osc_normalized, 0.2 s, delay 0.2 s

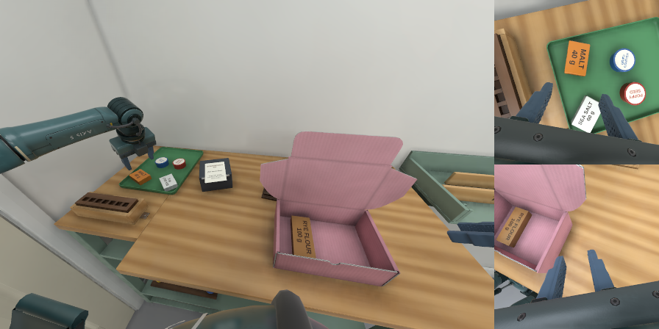R 378 -356 175, 49 37 -79, 60 -80 0, 33. L 513 490 129, 18 35 -92, 90 -44 1, 68. Base. Camera 115 18 474, 79 16 -60, 20 -98 0

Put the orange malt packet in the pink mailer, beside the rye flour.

[0.000, 0.000, 0.000, 0.000, 0.000, 0.000, 0.41, 0.032, 0.070, -0.052, 0.005, 0.005, 0.006, -0.24, 0.000, 0.000, 0.000]
